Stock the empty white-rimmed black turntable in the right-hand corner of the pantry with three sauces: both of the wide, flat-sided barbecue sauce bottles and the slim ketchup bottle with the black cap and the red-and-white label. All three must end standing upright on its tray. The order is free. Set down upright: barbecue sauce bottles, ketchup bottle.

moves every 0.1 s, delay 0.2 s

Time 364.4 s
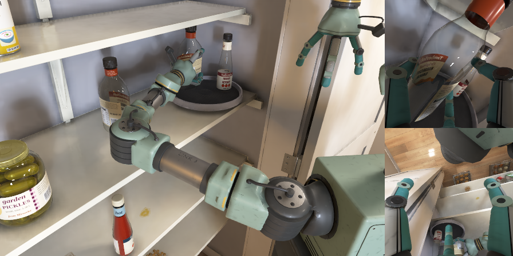C531 R589562423500600500400500490142t500418647i571541647m429541647e653530408 L509590520539497592546414478091t500556647i548474647m456476647e473596399

L508511529t501495500m508500500e522507530
L505510516499499499500
L503508506
hold
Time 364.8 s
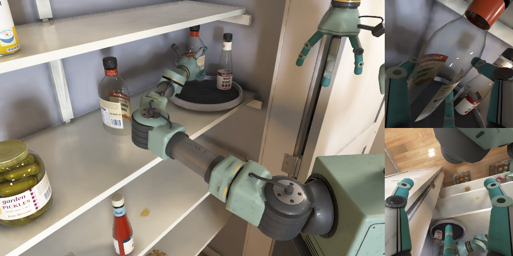C531 R589562423500600500400500490142t500418647i571541647m429541647e653530408 L512594534538499593546413481091t500556647i548474647m456476647e481597409

hold
L502499499
hold
hold
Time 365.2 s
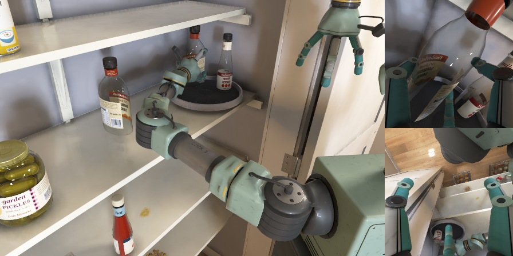C531 R589562423500600500400500490142t500418647i571541647m429541647e653530408 L512595535537500593546413481091t500556647i548474647m456476647e481598410

L502499499500500501500
L502501498
L502503498
L502505498
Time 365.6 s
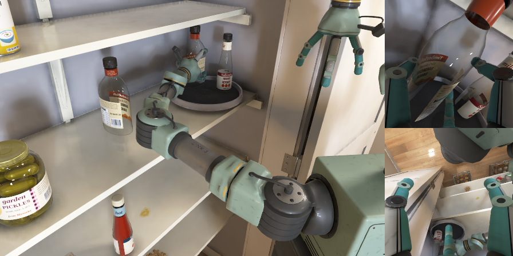C531 R589562423500600500400500490142t500418647i571541647m429541647e653530408 L512596535537500593546413482091t500556647i548474647m456476647e481598410

L501505498
L502505498
L502504498
L502505498t501495500i486511499m508499500
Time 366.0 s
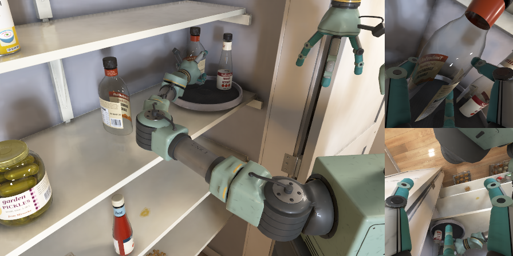C531 R589562423500600500400500490142t500418647i571541647m429541647e653530408 L512598535537500593546413482091t500556647i548474647m456476647e481600410

L502506499
L502497499
Lt501495500i485507499m506497499
hold
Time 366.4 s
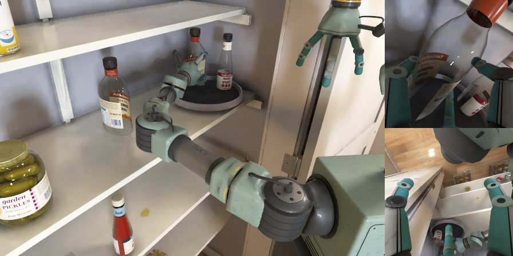C531 R589562422500600500400500490142t500418647i571541647m429541647e653530408 L512599535537500593546413481090t500557647i549477647m458478647e481601410

hold
L502497498
hold
Lt501497500i490507499m505499500
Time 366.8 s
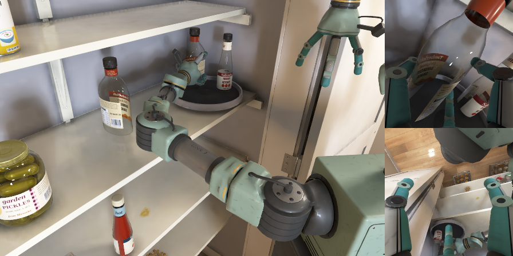C531 R589562423500600500400500490142t500418647i571541647m429541647e653530408 L512599536537500593546413482090t500555647i548475647m456477647e481600410

Lt500499500i497502500m502499500
Lt500501500i501500500m499500500
Lt500503500i502499500m498499500
L502498498t500504500i502499500m497498500
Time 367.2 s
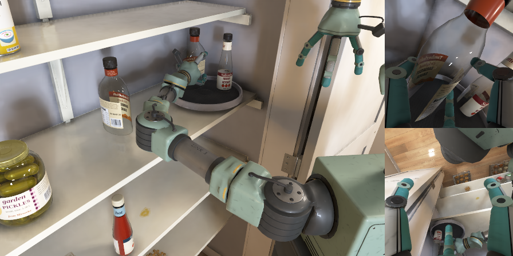C531 R589562423500600500400500490142t500418647i571541647m429541647e653530408 L512598535537500593546413482092t500555647i550473647m456477647e481600410

Lt500505500i503499500m495496500
Lt500512500i511493500m486490500
Lt500517500i516489500m480487500
Lt500518500i517489500m480487500
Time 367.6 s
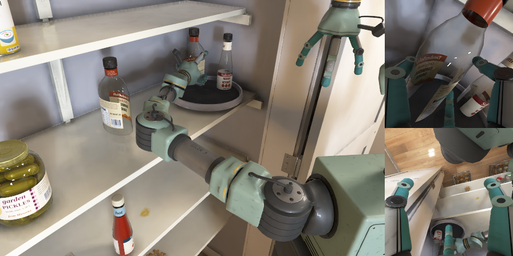C531 R589562423500600500400500490142t500418647i571541647m429541647e653530408 L512598535537500593546413482106t500563647i555471647m449473647e481600410

Lt500511500m487491499
Lt500507499
Li500499500
Lt500501500
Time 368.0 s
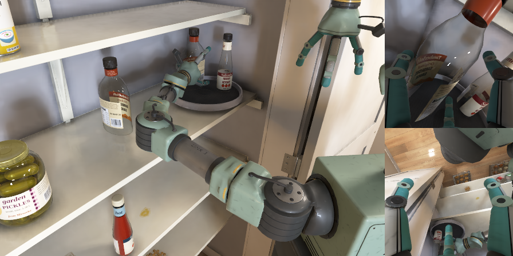C531 R589562423500600500400500490142t500418647i571541647m429541647e653530408 L512598535537500593546413482142t500581647i572460647m429459646e481600410

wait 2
L502498498
hold
L502498497
hold
L502498497
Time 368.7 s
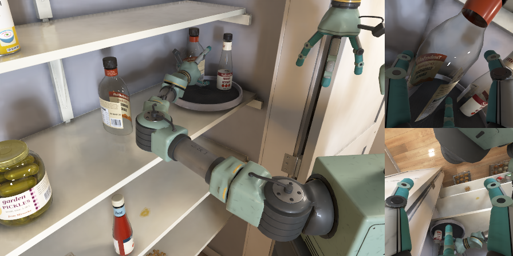C531 R589562423500600500400500490142t500418647i571541647m429541647e653530408 L512598535537500593546413482142t500582647i571459647m429459646e481600410

L503498497
L503497497
L503495497
L503494497
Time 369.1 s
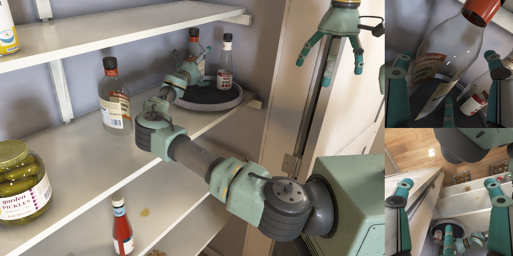C531 R589562423500600500400500490142t500418647i571541647m429541647e653530408 L512598535537500593546413482142t500582647i571459647m429459646e480600410

L502494497
L502494497
L501493495
L498493486502500500500
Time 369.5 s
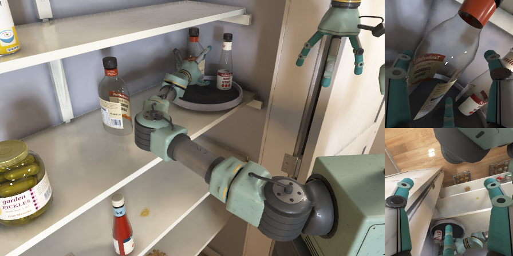C531 R589562423500600500400500490142t500418647i571541647m429541647e653530408 L513597534537500593546413482142t500582647i571459647m429459646e480599409

L494492474503500501500
L488492458504500501500
L484491445505500501500
L482492435505499501500
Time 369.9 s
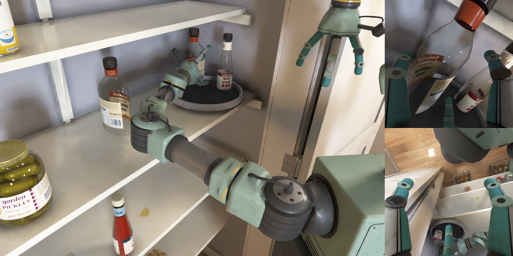C531 R589562423500600500400500490142t500418647i571541647m429541647e653530408 L511596530537499593546414480142t500582647i571459647m429459646e478599407

L483495430505498500500
L486496427505497500500
L489497427505496500500
L491497426504495500500
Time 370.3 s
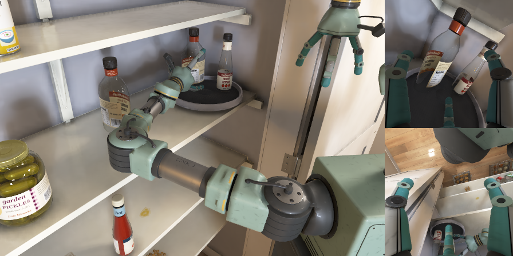C531 R589562422500600500400500490142t500418647i571541647m429541647e653530408 L504594509535493593547415476142t500582647i571459647m429459646e465602385

L491498426503494500500
L492501426502493500500
L492507427500493500500
L492515428499493499500
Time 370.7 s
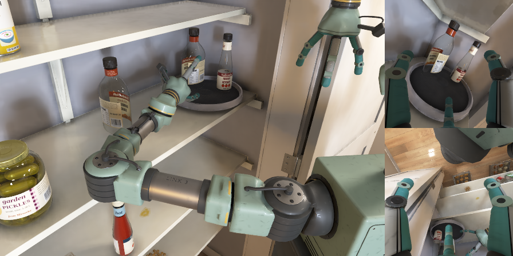C531 R589562423500600500400500490142t500418647i571541647m429541647e653530408 L499594487529490595548416476142t500582647i571459647m429459646e459605364

L492520429497493499500
L491520430497493499500
L490516430496492499500
L487510429496492499500
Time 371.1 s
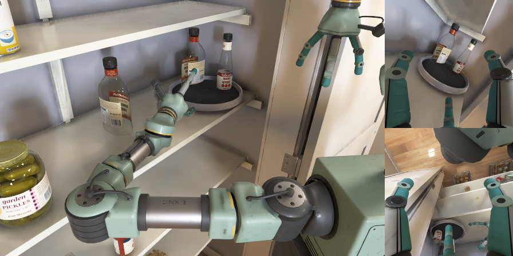C531 R589562423500600500400500490142t500418647i571541647m429541647e653530408 L496599468522491597549415481142t500582647i571459647m429459646e458608347

L482504430496491499500
L474500433496489499500
L465499440497487499500
L458498452497483500500
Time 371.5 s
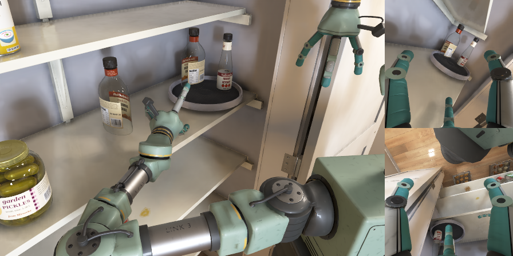C531 R589562423500600500400500490142t500418647i571541647m429541647e653530408 L489603444512495599550414490142t500582647i571459647m429459646e464610318

L454499466498481500500
L454499479498478500500
L455499489499478499500e503499496
L461499495499478499500e497502505
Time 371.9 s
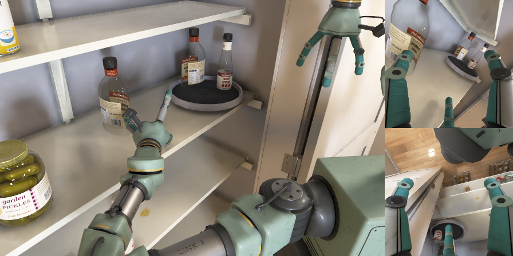C531 R589562422500600500400500490142t500418647i571541647m429541647e653530408 L474603432493498600550413502142t500582647i571459647m429459646e471607304

L467498497499480499500
L476498498499483500500
L484498498499487500500
hold
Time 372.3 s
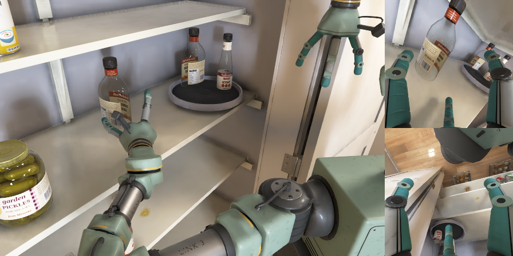C531 R589562423500600500400500490142t500418647i571541647m429541647e653530408 L462603431472499596548413513142t500582647i571459647m429459646e470607305

hold
L500498499500498500500
hold
hold
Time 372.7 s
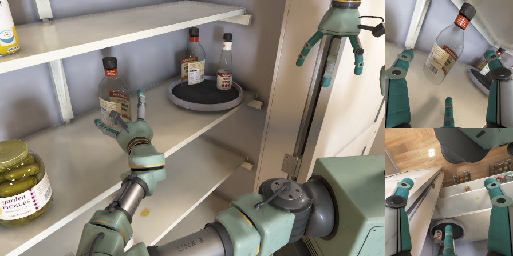C531 R589562423500600500400500490142t500418647i571541647m429541647e653530408 L459603431465500594546413517142t500582647i571459647m429459646e469607307

hold
L501498504501498501500t500495500i496502500m505503500
L500498510503496501500
L499498518504493501500i496502500m504502500
L498498524504491500500i498501501m502501501
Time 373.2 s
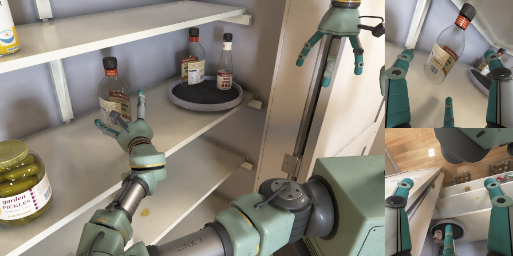C531 R589562423500600500400500490142t500418647i571541647m429541647e653530408 L459603431464500593546413517142t500581647i570460647m430460647e469607307

L497498528503489500500t500495501i493504502m507504502
L495498531502488500500t500501500i499501500m502501500
L491498533500486500500t500497501i494503501m506504501
L487497535499484499500t500501499i503498499m496498499
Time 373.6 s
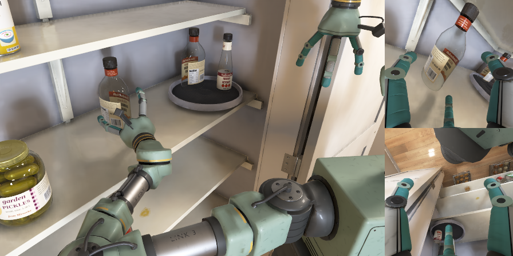C531 R589562423500600500400500490142t500418647i571541647m429541647e653530408 L458603439456496590545413518131t500575648i563463648m437464648e463609321

L483498534498483499500i503498499m496498499
L481498531498484499500
L481499525497486499500
L484498518497489500500
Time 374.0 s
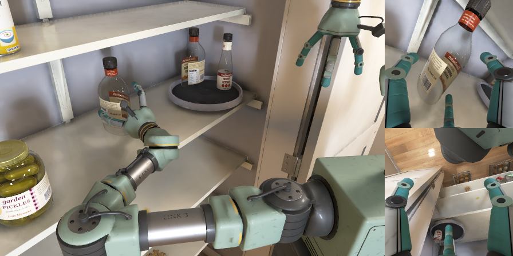C531 R589562423500600500400500490142t500418647i571541647m429541647e653530408 L453603450442497581541412526134t500575647i565463647m435463647e459608340

L490498511
L496498505499496500500
hold
hold
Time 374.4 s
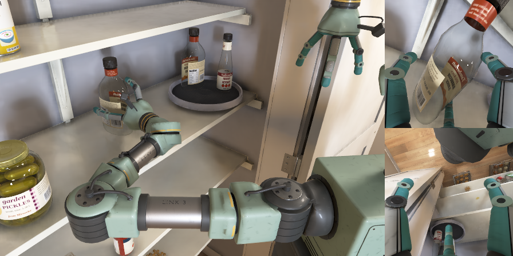C531 R589562423500600500400500490142t500418647i571541647m429541647e653530408 L449603456433500575537413533135t500576647i565462647m435463647e458608348

L501498499
hold
hold
hold
Lt500490500i494504500m507504500
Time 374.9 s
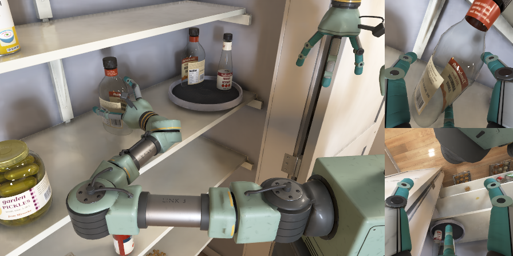C531 R589562423500600500400500490142t500418647i571541647m429541647e653530408 L448603456432500574536413534135t500576647i565462647m435462647e458608349

Lt500486500i491505500m510506500
Li491505500m510505500
Lt500494500i491505500m510505500
Lt500497500i491505500m510506500
Lt500497500i491505500m510506500
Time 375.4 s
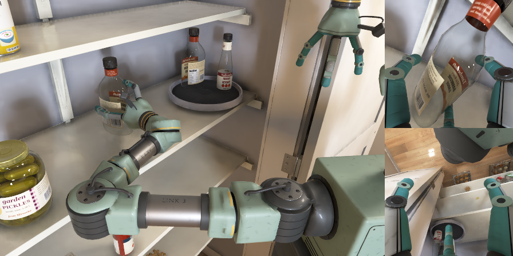C531 R589562423500600500400500490142t500418647i571541647m429541647e653530408 L448603456432500574536413534112t500562647i556467647m445468647e458608349

Lt500495500i491505500m510506500
Lt500492500i491505500m510505500
Lt500491500i501499500m499499500
Lt500491500
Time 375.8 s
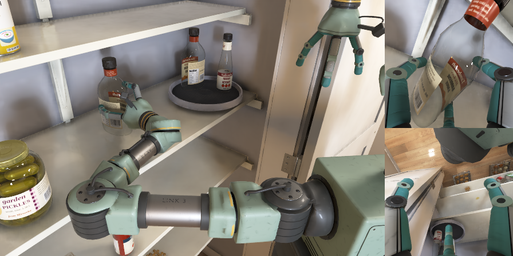C531 R589562423500600500400500490142t500418647i571541647m429541647e653530408 L448603456432500574536413534095t500559647i547472647m454474647e458608349

Lt500503500i500500499m501500500
Lt500503500i492505499m507504499
Lt500499500i487508499m512507499
Lt500493499i486508499m513506498
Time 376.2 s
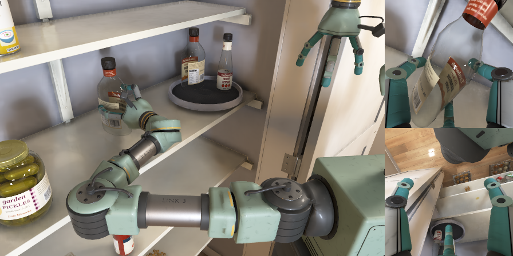C531 R589562423500600500400500490142t500418647i571541647m429541647e653530408 L448603456432500574537413534091t500551647i549471647m455474647e458608349

Lt500492500m511503499
Lt500494500m509501499
Li487508499
Lt500497500i488508499m509500499
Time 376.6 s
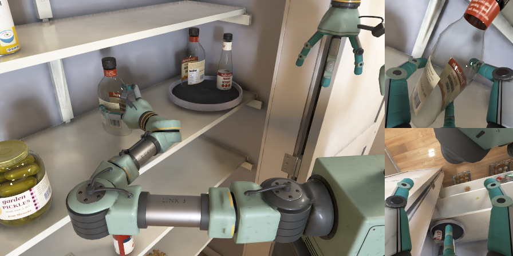C531 R589562423500600500400500490142t500418647i571541647m429541647e653530408 L448603456432500574537413534083t500550646i547473647m460480646e458608349

Li489508499m509499499
hold
Lm509499499
L503494499t500496500i485510499m510499499
L505487500
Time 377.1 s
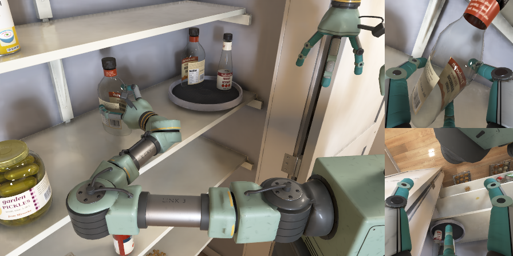C531 R589562423500600500400500490142t500418647i571541647m429541647e653530408 L448603456432500574536413534084t500550647i547473646m461479646e458608349

L512483506500502500500i486509499m510499499
L524484514500505500500m510500499
L538488523500508500500i486508499m510505499
L550492531500510500500e502495539
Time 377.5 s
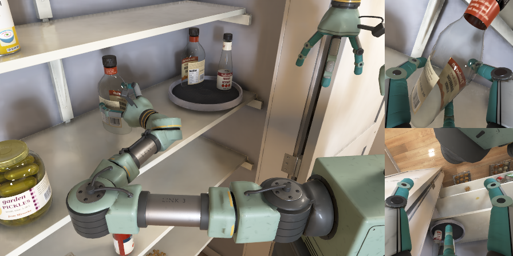C531 R589562423500600500400500490142t500418647i571541647m429541647e653530408 L449600457433500574537413533083t500550647i548473647m461478646e458607351

L557492536500511501500e504493545
L560487538500511501500
L560482538500512501500m509501499
L559476538500512500500
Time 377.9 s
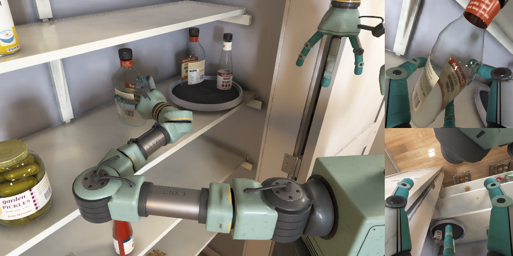C531 R589562423500600500400500490142t500418647i571541647m429541647e653530408 L464598466441500581540413530081t500549647i547473647m462482646e459606364

L559476537501512500500
L559480538501512500500
L561486538501512500500i486508499e518489551
L561491539501512501500m509500499
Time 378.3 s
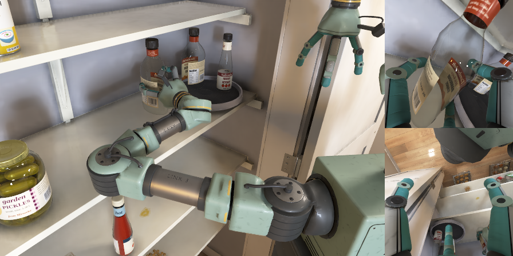C531 R589562423500600500400500490142t500418647i571541647m429541647e653530408 L482592478451500587543413524081t500549647i547473647m462482646e463603379

L562495540500512501500
L562497541500513501500
L561497542500513500500
L560498542500513500500i486509499
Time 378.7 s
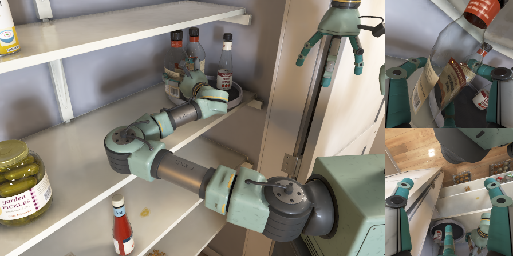C531 R589562423500600500400500490142t500418647i571541647m429541647e653530408 L501590490462499593546413518081t500549647i547473647m462482646e470600394

L555501540500512500500
L547505536500510500500m509499499
L535511528500507500500
L522515518500505500500
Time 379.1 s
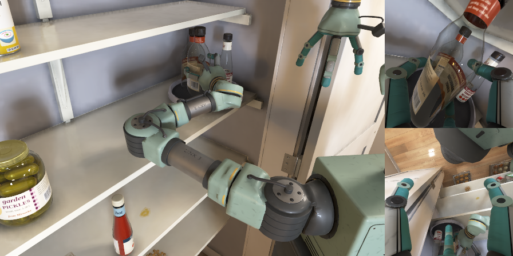C531 R589562423500600500400500490142t500418647i571541647m429541647e653530408 L519590503475499597548413512081t500549647i548474647m462482646e478600407

L512514509
hold
hold
L502500499
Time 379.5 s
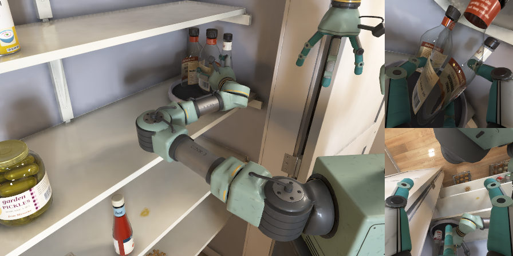C531 R589562423500600500400500490142t500418647i571541647m429541647e653530408 L526594509480500598549413510081t500549647i548474647m462481646e481601411

hold
hold
Lm510499499
L502499499
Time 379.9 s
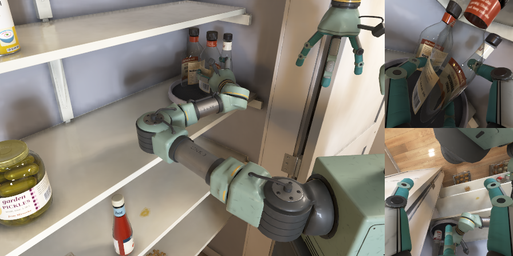C531 R589562423500600500400500490142t500418647i571541647m429541647e653530408 L526595510480500598549413509081t500549647i548474647m462481646e482602411

L502501498
L502503498i485507499m508502499
L502505498
L501505499
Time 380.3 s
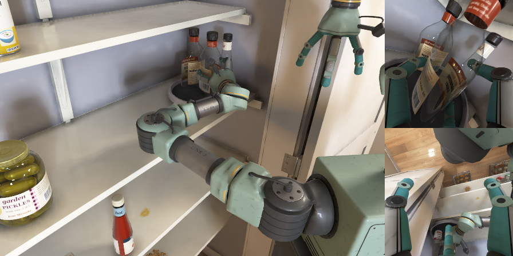C531 R589562423500600500400500490142t500418647i571541647m429541647e653530408 L527596510480500598549413509081t500549647i548474647m463481646e482602411

L501505499i486508499m509501498e501501501
L501505499
L502506499
L502506498m509500499
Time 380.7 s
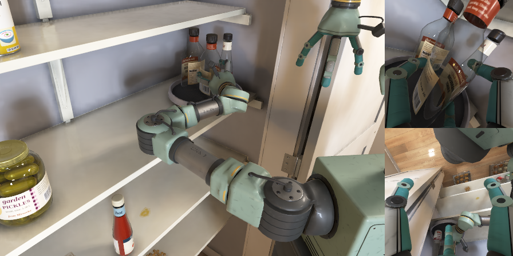C531 R589562423500600500400500490142t500418647i571541647m429541647e653530408 L526598510480500598549413509081t500549647i547473647m462482646e481603411

L502506498
L502497499m508501499
L501496499
Lm507499499
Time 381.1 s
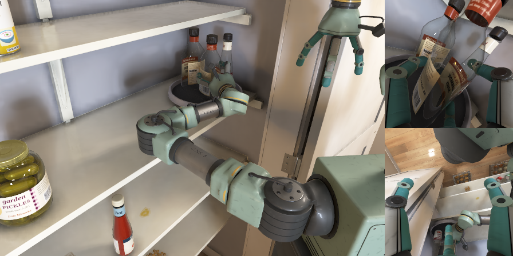C531 R589562423500600500400500490142t500418647i571541647m429541647e653530408 L527599510480499598549413509080t500549647i549476647m464484646e481604411

hold
hold
hold
L503498498i490505500m506500500
Lt500499500i497502500m502500500
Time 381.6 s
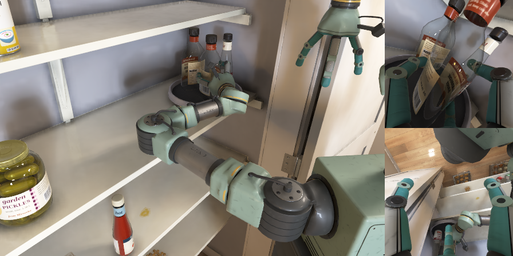C531 R589562423500600500400500490142t500418647i571541647m429541647e653530408 L526599510480500598549413510080t500548647i548474647m463484646e481603411

L503498498t500501500i501500500m499500500
L503498498t500503500i502499500m498499500
L503498498t500504500i502499500m497498500
L504498497t500505500i503498500m496496500
Lt500513500i510493500m485488500
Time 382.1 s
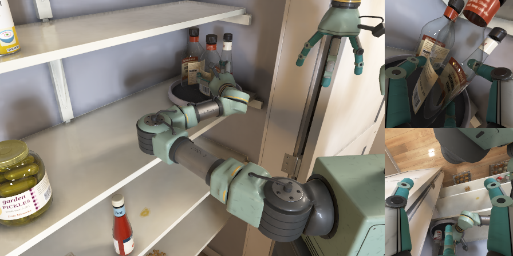C531 R589562423500600500400500490142t500418647i571541647m429541647e653530408 L527599510480500598549413509085t500551647i551473647m461483646e482603411

Lt500519500i516489500m479484501
L503498498t500524500i517489500m475482501
L503496498t500517500m481487499
L503495498m489492499
